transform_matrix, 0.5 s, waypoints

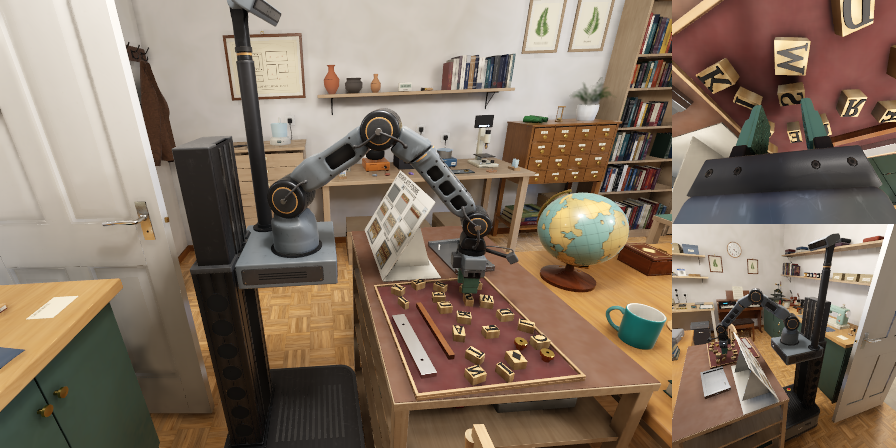R 541 -151 64, 1 0 -100, -17 -99 0, 41. Base. Camera 153 -907 574, 3 93 -38, 100 -5 -3
matrix: 0.986 -0.169 0.007 0.541 -0.169 -0.986 -0.001 -0.151 0.007 0.000 -1.000 0.064; gripper: 0.041
base: 0.000 0.000 0.000

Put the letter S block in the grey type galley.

matrix: 0.985 -0.172 0.006 0.532 -0.172 -0.985 -0.006 -0.163 0.007 0.005 -1.000 0.062
base: 0.000 0.000 -0.001
